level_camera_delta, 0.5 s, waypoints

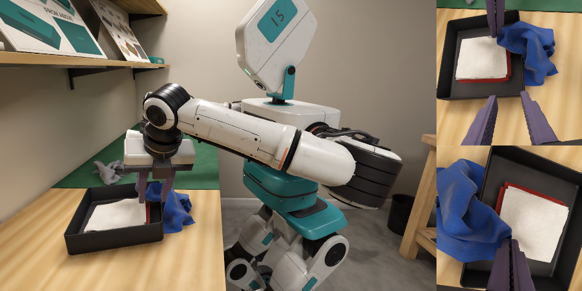R -232 351 667, -21 97 -13, -91 -25 -35, 2. L -145 286 498, -25 87 42, 93 10 35, 38. Base. Camera 443, 1 31 95, 100 -2 0

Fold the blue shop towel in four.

R505509503500500500499 B500500500
